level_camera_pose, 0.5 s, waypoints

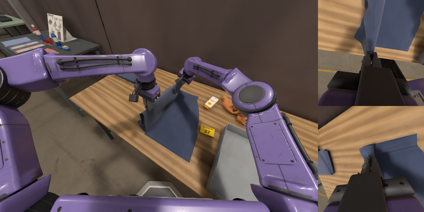R 164 466 625, -8 89 45, 77 34 -54, 8. L -46 374 323, 0 100 0, 82 0 -57, 9. Base. Camera 585, 0 75 66, 100 0 0
R541617406492589545577534446008 L488593331500600500582500443009 B500500500

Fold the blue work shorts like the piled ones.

R540616407492589546578534447006 L488593331500600500583500444005 B500500501
